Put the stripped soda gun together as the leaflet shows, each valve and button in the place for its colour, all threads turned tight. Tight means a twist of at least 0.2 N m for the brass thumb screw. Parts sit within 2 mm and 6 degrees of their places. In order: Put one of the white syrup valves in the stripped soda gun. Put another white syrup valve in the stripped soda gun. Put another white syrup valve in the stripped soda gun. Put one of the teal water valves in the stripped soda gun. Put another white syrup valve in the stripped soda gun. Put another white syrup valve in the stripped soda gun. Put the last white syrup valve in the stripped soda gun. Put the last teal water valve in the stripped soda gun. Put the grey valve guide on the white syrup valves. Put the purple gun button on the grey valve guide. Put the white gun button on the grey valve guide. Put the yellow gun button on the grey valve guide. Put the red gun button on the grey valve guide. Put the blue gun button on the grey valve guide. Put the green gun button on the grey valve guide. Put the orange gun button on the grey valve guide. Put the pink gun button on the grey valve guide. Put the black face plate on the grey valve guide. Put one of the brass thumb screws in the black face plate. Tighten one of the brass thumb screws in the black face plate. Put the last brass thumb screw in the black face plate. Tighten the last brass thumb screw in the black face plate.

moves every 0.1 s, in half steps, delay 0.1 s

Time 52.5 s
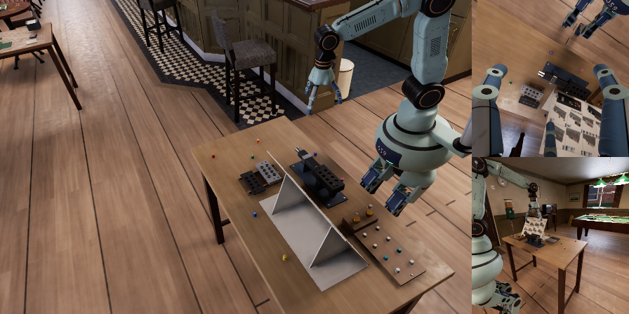C543 R569674512501600500540499408142t500418647i571541647m429541647e653585518

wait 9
R500500497t500501500i499500500m501500500
R504506489t500512500i490494500m510494500
R510512477500498500500
R516520461500496500500t500510499i491495499m509495499
R522528446500494500500t500506499i491495499m509495499
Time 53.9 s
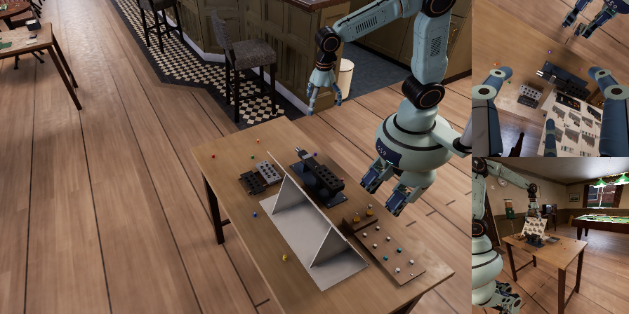C543 R571676509501600500541500409125t500429647i561535647m439535647e653585518

R527536430500494500500t500505500i490495500m510495500
R533542418500492500500t500505500i490494500m510494500
R535546414497492500500t500507500i489494500m511494500
R536546411497492500500t500508500i490494500m510494500
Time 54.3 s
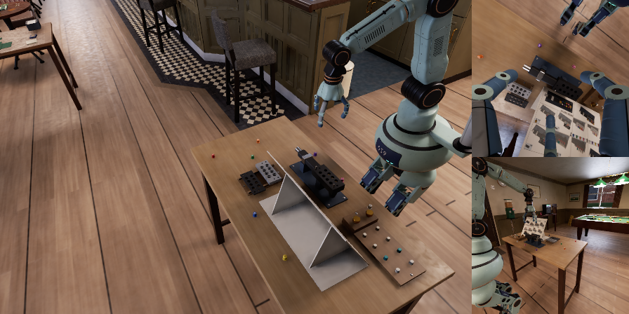C543 R577684493500600501546501411102t500437646i549529647m451529647e653585516

R536546408498492501500t500508500i490494500m510494500
R536546408500490500500t500508500i490494500m510494500
R536546411499490498500t500509500i490494500m510494500
R536546411497492500500t500509500i490494500m510494500
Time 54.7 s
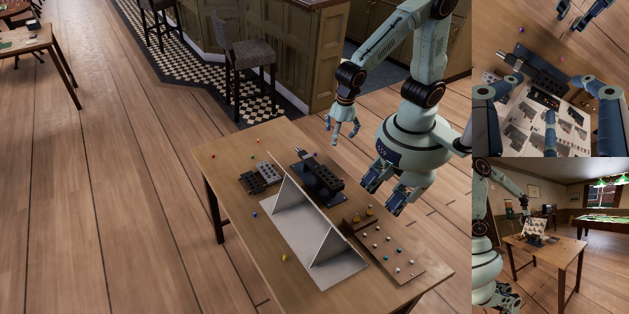C543 R585694473500600501551501414076t500447646i537522647m463522647e650587510

R537548410497492500500t500512500i490494500m510494500
R536546411497490500500t500512500i489494500m511494500
R536546408497490500500t500512500i489494500m511494500
R536546408497492500500t500512500i489494500m511494500
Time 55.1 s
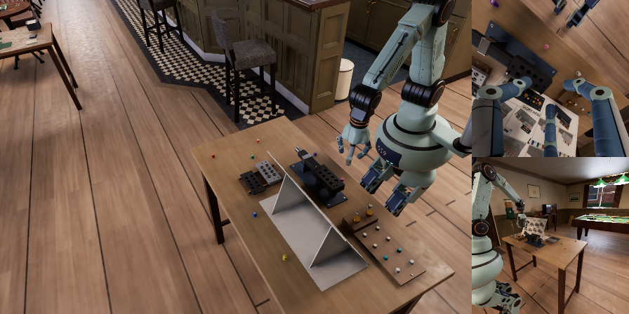C543 R594704454500600501557500418048t500462647i525514647m475514647e645591501

R536546408497492500500t500512500i495497500m505497500
R536546408498492501500t500512500i495497500m505497500
R536548408500492500500t500509500i499499500m501499500
R535546409499490498500t500505498i490494496m510494496
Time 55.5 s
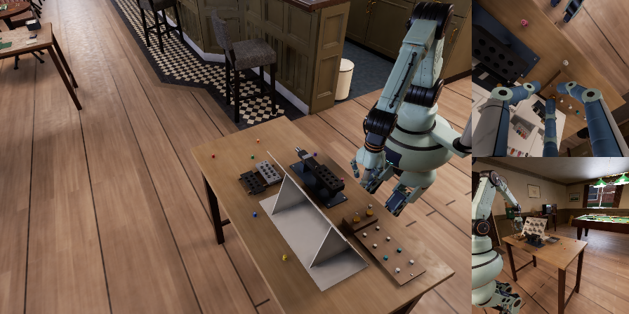C543 R602714434500600501562501422025t500477647i517510647m483510647e641597487

R536546408497490500500t500504500i499499500m501499500
R536546411497492500500t500506498i493496497m507496497
R534544415497492500500t500502501i503502501m497502501
R530540420498492501500i503502501
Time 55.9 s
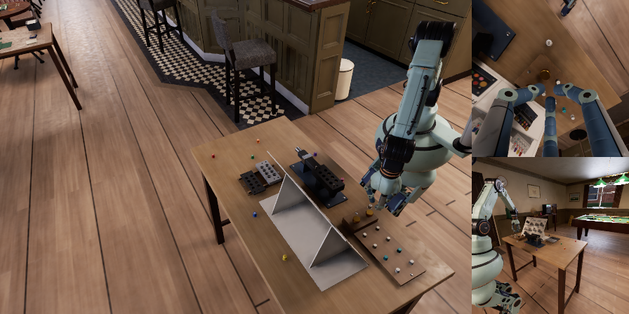C543 R610724415500600501567500426012t500484645i511506645m489506645e640607473

R526536431498494501500
R524532439499494498500m498501501
R518528457499496498500
R512526469
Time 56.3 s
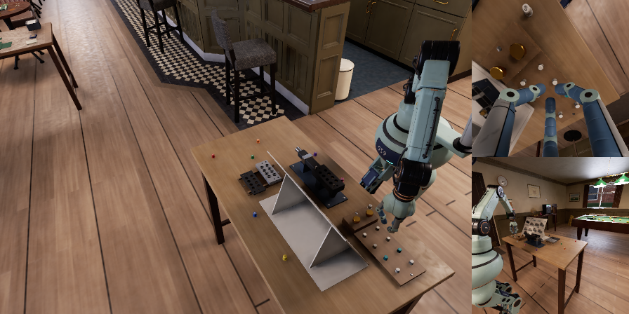C543 R616732401500600501571500429018t500483647i515509646m485509646e640615463

R506522485498498501500
R502516493
R500510500
hold
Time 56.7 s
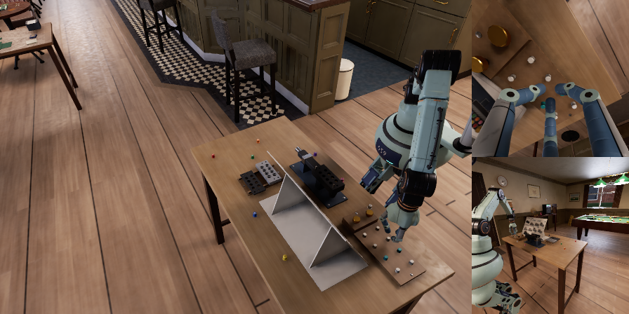C543 R617736397500600500572500430019t500483647i515509646m485509647e640617460

hold
hold
R499512506
R498524511
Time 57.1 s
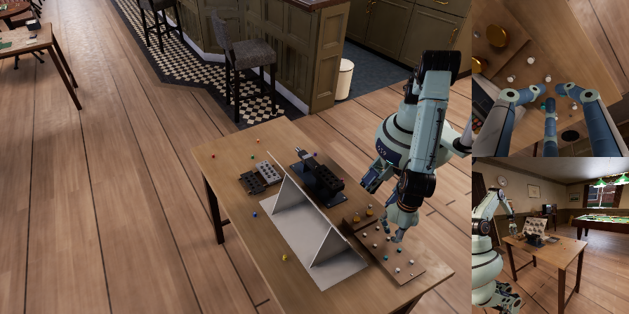C543 R617736398500600500572500430019t500483647i515509646m485509647e640618460

R497534512
R497538510
R500532503
R500520500
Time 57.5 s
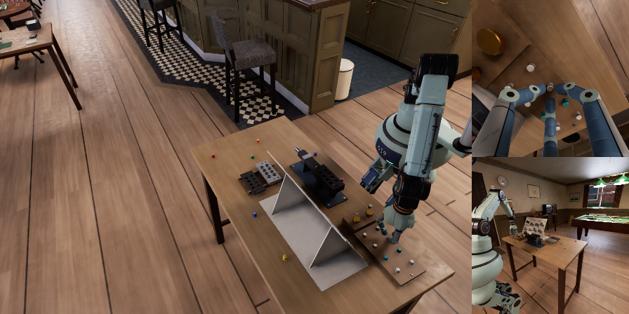C543 R616744400500600500572500430019t500483647i515509646m485509647e639621459

R500508500
hold
hold
hold
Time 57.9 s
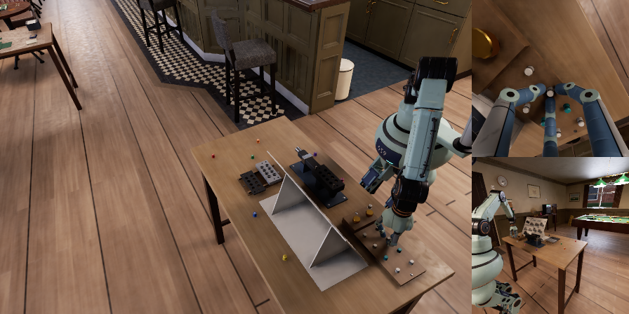C543 R616745400500600500572500430019t500483647i515509646m485509647e638621458

Rt500505500i496498500m504498500
hold
Rt500505500i496498500m504497500
Rt500505500i496497500m504497500
Rt500503500i496497500m502499500
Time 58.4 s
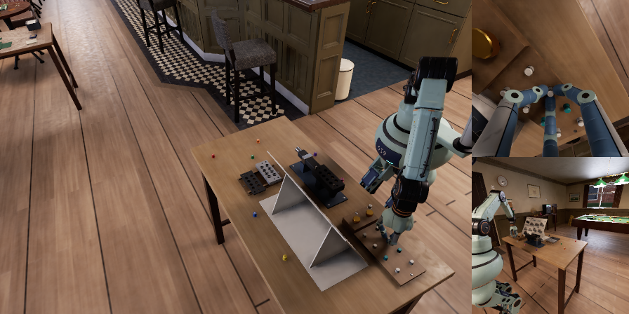C543 R616745400500600500572500430009t500488647i511507647m489507647e638621458

Rt500503498i497498498m504498498
R500502500t500506496i493496495m508495495
Rt500509495i489494493m512493493
R500492500
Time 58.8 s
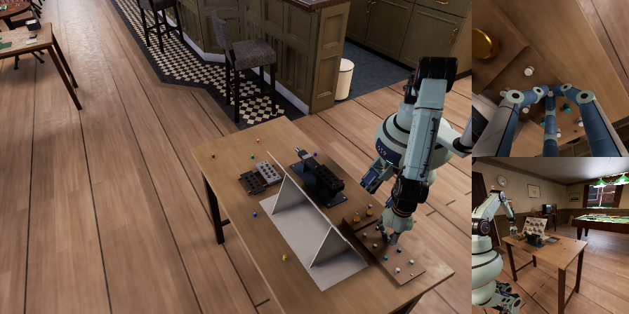C543 R616746400500600500572500430007t500489646i510506646m490506647e638621458

R500478500i490494494
R496462505t500508496m510494494
R489448516499504498500
R474444535500508500500
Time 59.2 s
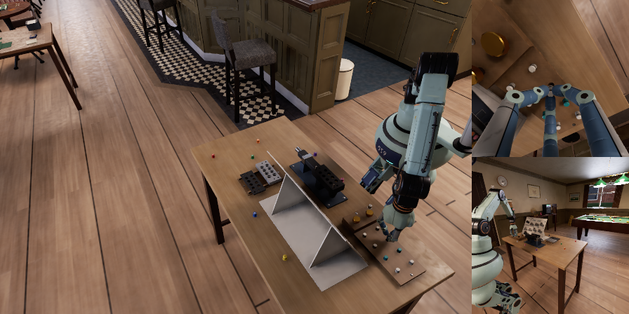C543 R615738402500600500571500429007t500489646i510506646m490506646e639616462

R454452559500512500500
R441460579500514500500
R438464584502514499500
R436462585502514499500
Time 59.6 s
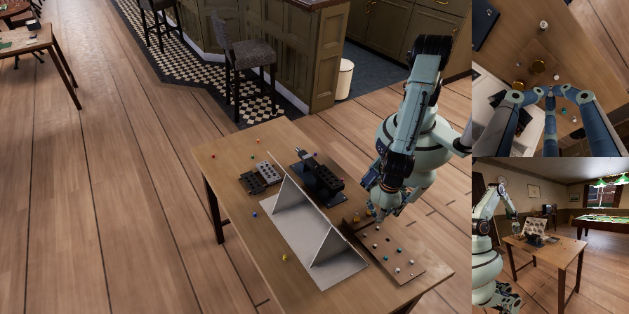C543 R604729416500600499564499423007t500489646i510506646m490506646e636608474

R436462585500514500500
R438464584501514502500
R438464584503514500500
R437462582503516500500
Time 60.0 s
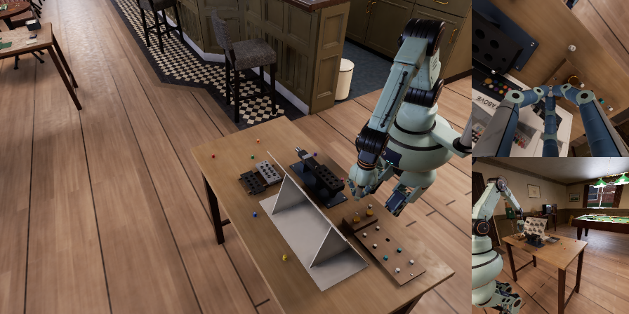C543 R590720435500600499555499417007t500489646i510506646m490506646e634602486

R440464577503514500500
R448476571502512499500
R456494561500510500500
R466512545501508502500
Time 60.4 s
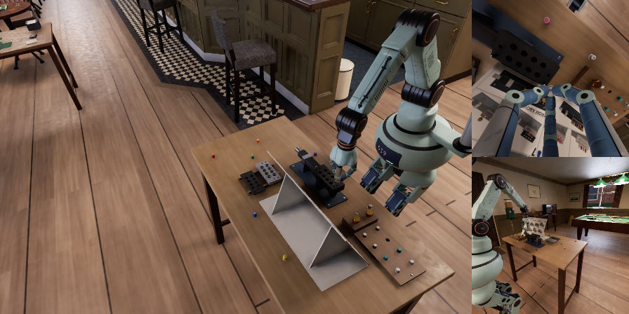C543 R578715450501600499547499412007t500489646i510506646m490506646e632599494

R481530524501506502500
R492534509501506502500
R497526502
R500514500
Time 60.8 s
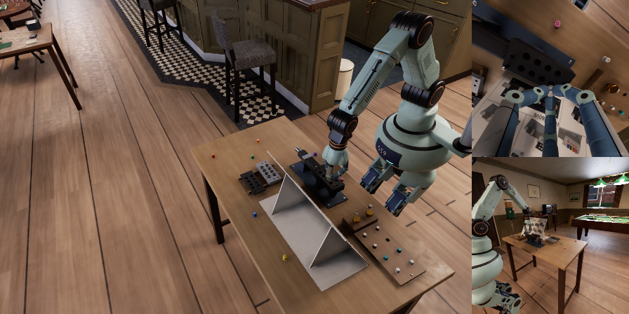C543 R576721453500600500543500410007t500489646i510506646m490506646e629601493

hold
hold
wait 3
R499506498
R500514497
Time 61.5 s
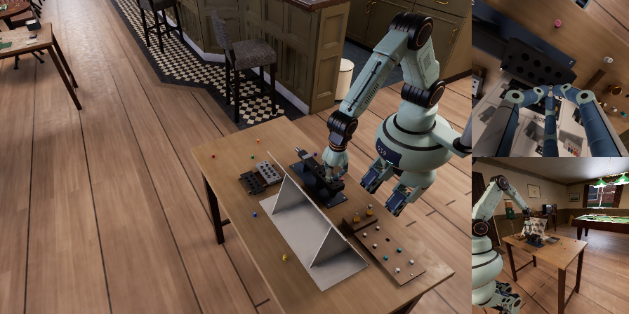C543 R576722453500600500543500410007t500489646i510506646m490506646e628602493

R500516497i490496495m510493494
R499516498
R500514500
R500512500
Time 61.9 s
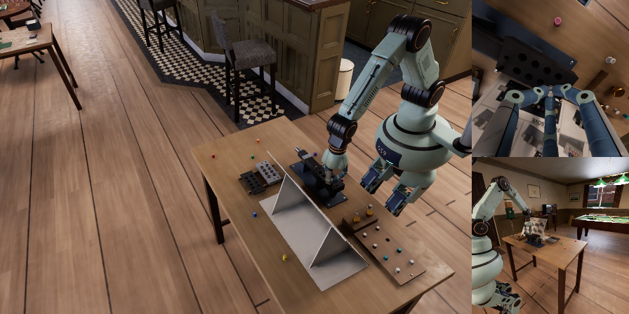C543 R576726453500600500543500410007t500489646i510506646m490506646e627603492

hold
hold
hold
Rt500504498i495497497m505497497
Rt500501500i499500500m501500500
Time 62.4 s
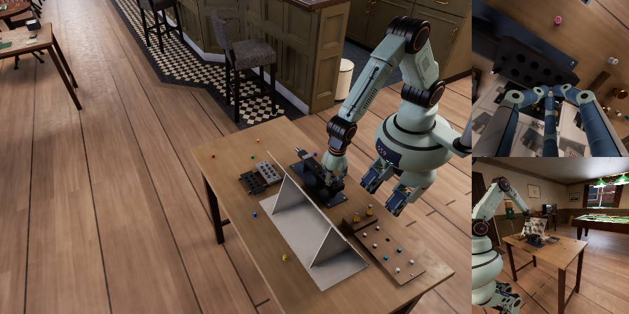C543 R576727453500600500543500410007t500489646i510506646m490506646e626604491

Rt500498500i502501500m498501500
Rt500496500i503502500m497502500
Rt500496500i503502500m497502500
Rt500497500m497501500
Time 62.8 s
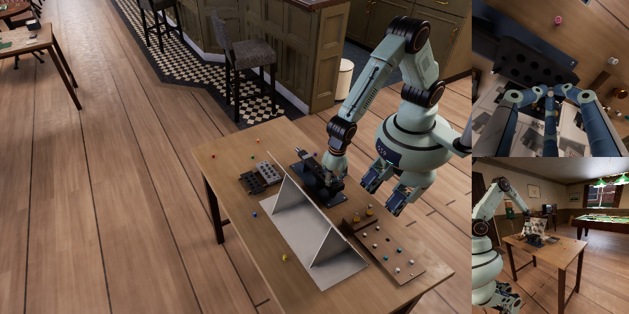C543 R576727453500600500543500410013t500486647i513508646m487508647e626604491

Rt500498500
Ri501500500
R500492500t500499500
R500480500
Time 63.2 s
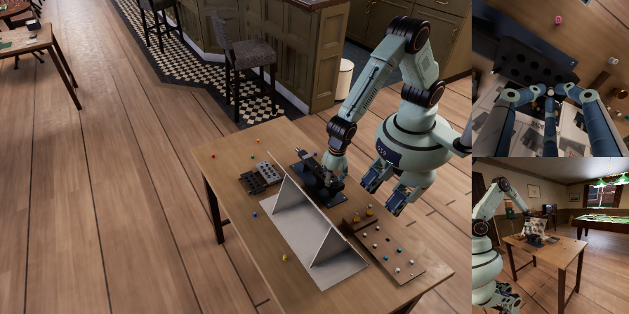C543 R576726453500600500543500410018t500483647i515509647m485508647e627603492

R501466492500504500500
R503458478500514500500
R506466455500522500500
R508482434499530498500
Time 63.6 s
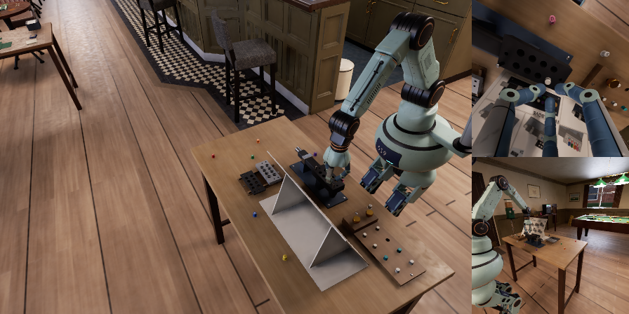C543 R576718448499600500535500406018t500483647i515508647m485508647e630601492

R510496423499536498500
R512504419500538500500
R516508421500536500500
R520512423499536498500
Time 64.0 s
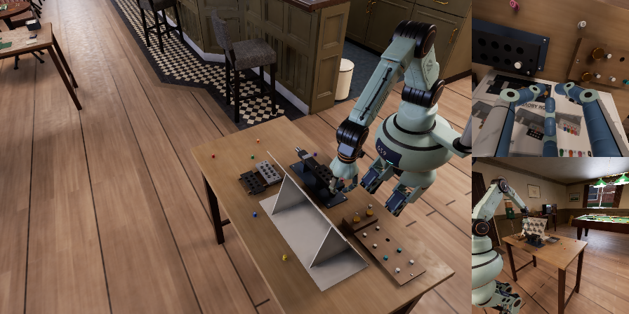C543 R579719431500600500508500400018t500483647i515508647m485508647e629606483

R525520426499536498500
R534530432498536501500
R539536438498536501500
R542542446497536500500
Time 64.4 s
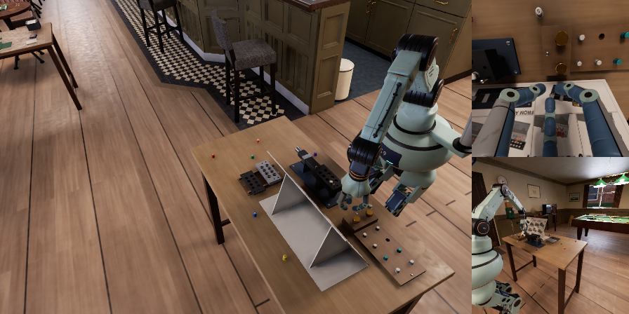C543 R586725416500600500481500402018t500483647i515508647m485508647e629612474

R542544453499536498500
R543544458500534500500
R536540465498528501500
R528536474498522501500
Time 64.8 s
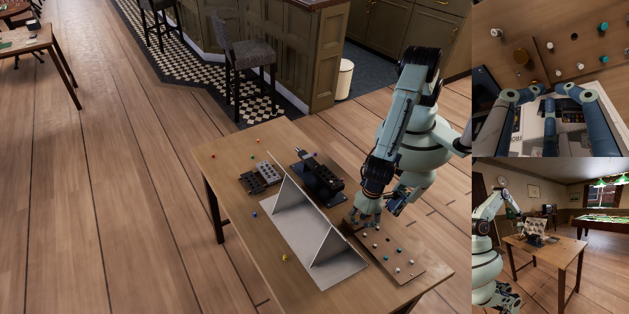C543 R595734407500600500457500410018t500483647i515508647m485508647e631618466

R516530485499514498500
R505522494499506498500
R500514497
R500504500
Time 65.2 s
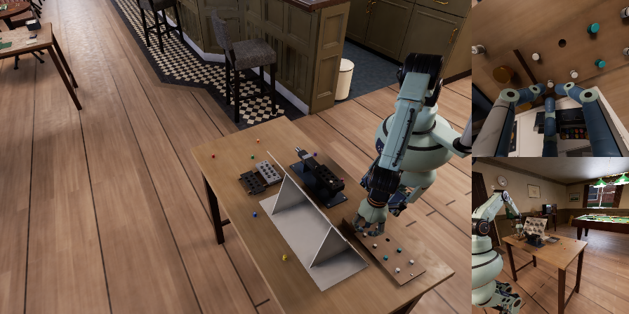C543 R597739405500600500451500413018t500483647i515508647m485508647e631621463

hold
hold
hold
R500510500
R500520500
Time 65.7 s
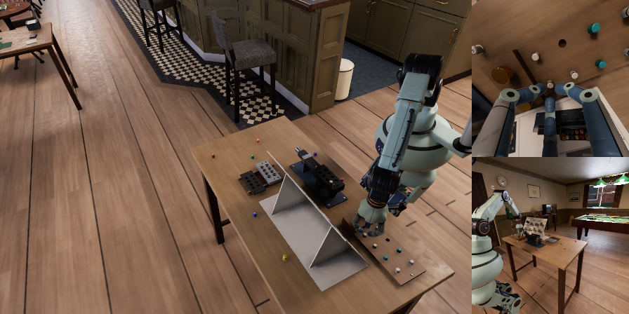C543 R597739405500600500452500412018t500483647i515508647m485508647e631621463

R500524500
R500524500
R500520500
R499512498
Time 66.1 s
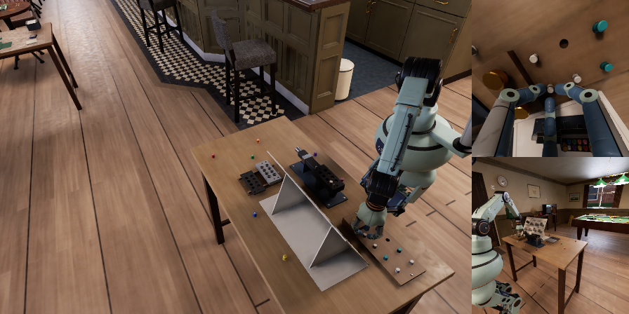C543 R597744405500600500452500412018t500483647i515508647m485508647e630624462

R500506500
hold
hold
hold
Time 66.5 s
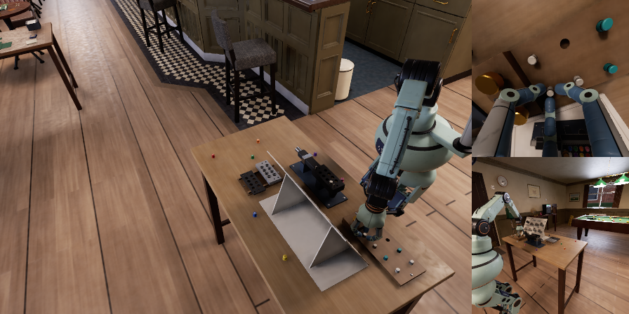C543 R597745405500600500452500412018t500483647i515508647m485508647e629624461

Rt500505500i496498500m505498500
hold
Rt500505500i496498500m505497500
Rt500505500i496497500m505497500
Rt500501499i498499499m502499499
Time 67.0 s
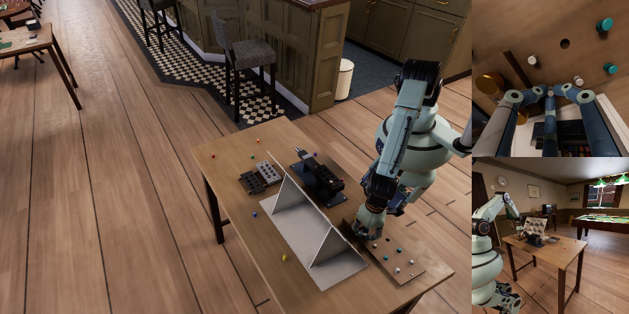C543 R597745405500600500452500412009t500488647i511507647m489506648e629624461

Rt500504497i494497496m506497496
Rt500507496i490495494m510494494
Rt500509496i489494494m511493493
R500492500
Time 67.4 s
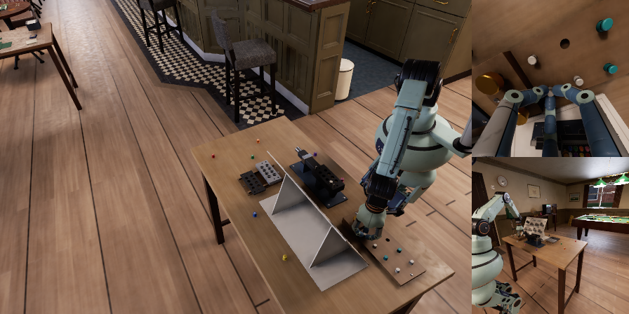C543 R597745405500600500452500412007t500489646i510506646m490506647e629624461

R500478500
R495460504500496500500m511494494
R488442511501488502500
R476434525501478502500
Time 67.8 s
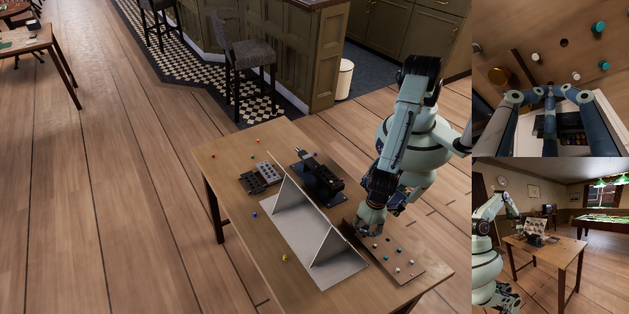C543 R596738406500600500455500411007t500489646i510506646m490506646e631620464

R461434542500468500500
R451438554500464500500
R447442560502464499500
R449446566502462499500
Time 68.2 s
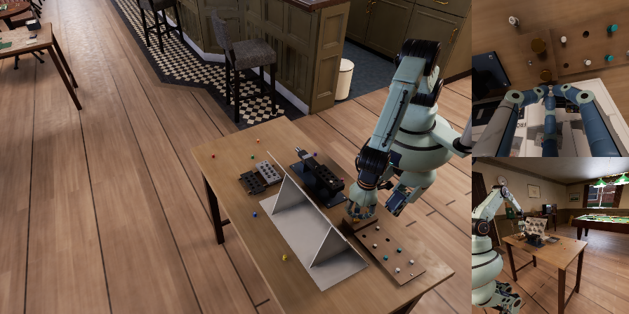C543 R586724416500600500479500402007t500489646i511506646m490506646e630612474

R454454572500462500500
R462464583501462502500
R470474590503462500500
R475484594503462500500
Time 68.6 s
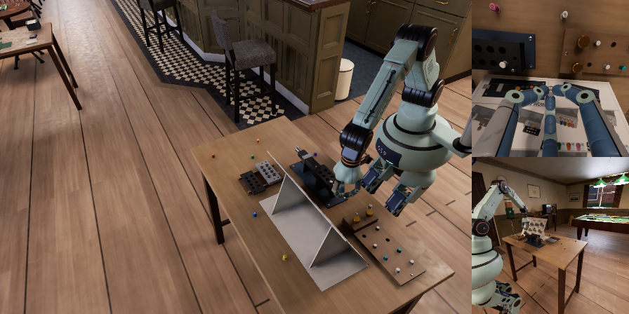C543 R578716433500600499507499400007t500489646i511506646m490506646e629605485

R482494596502462499500
R485502591502464499500
R487510580501468502500
R492520559501474502500
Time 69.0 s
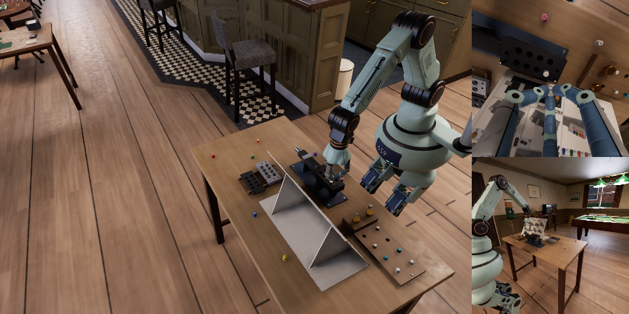C543 R574716453500600499533499406007t500489646i511506646m490505646e630600494

R496532535503480500500
R498534517503486500500
R499526506
R500514500500498500500
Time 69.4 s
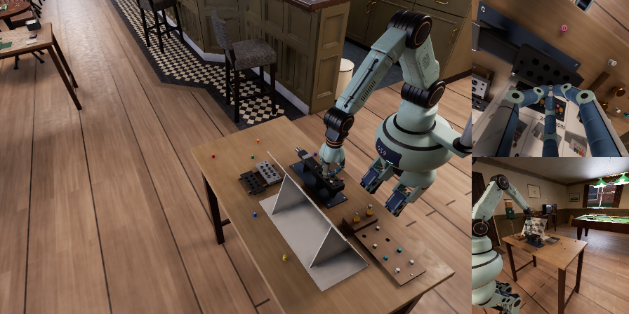C543 R573722458500600500543500410007t500489646i511506646m490505646e628601495

hold
Rt500507496m511495494
hold
hold
